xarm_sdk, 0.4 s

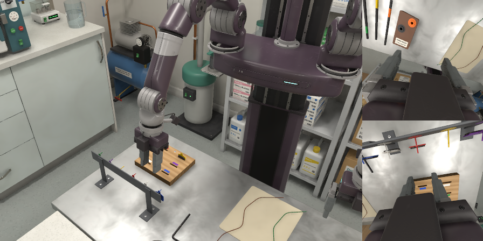R 509 -238 88, 11 -2 -99, -18 -98 -1, 40. L 495 312 145, 0 0 -100, 0 -100 0, 94. Base. Camera 1103 186 781, -71 -38 -59, -47 88 0
right.set_servo_cartesian([509.4, -237.9, 87.5, -179.7, -6.5, -10.4])
right.set_gripper_position(365)
left.set_servo_cartesian([494.8, 311.9, 144.9, 179.9, 0.2, 0.0])
left.set_gripper_position(850)
base.move(0.0, 0.0, 0.0)

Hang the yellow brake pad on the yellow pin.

right.set_servo_cartesian([418.0, -212.2, 71.6, -178.8, -9.1, -10.6])
left.set_servo_cartesian([495.1, 311.9, 144.9, 180.0, 0.1, 0.0])
